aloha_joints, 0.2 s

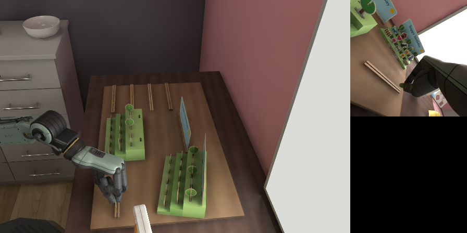R joints 73 -2 114 -5 -57 -25, 217 -516 67, -23 -40 -89, 58 -79 21, 0, tips 19 47 149, 22 62 150, 8 53 82, -13 49 73. Torso joints 719. Base. Camera -143 -947 797, 65 43 -63, 58 -82 3
[1.271, -0.043, 1.989, -0.096, -1.003, -0.428, 0.00, 0.019, 0.047, 0.149, 0.022, 0.062, 0.150, 0.008, 0.053, 0.082, -0.013, 0.049, 0.073, 0.719, 0.000, 0.000, 0.000]

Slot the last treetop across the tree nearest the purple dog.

[1.344, -0.019, 2.047, 0.112, -1.096, -0.662, 0.00, 0.021, 0.060, 0.144, 0.024, 0.049, 0.146, 0.008, 0.053, 0.079, -0.013, 0.049, 0.071, 0.719, 0.000, 0.000, 0.000]
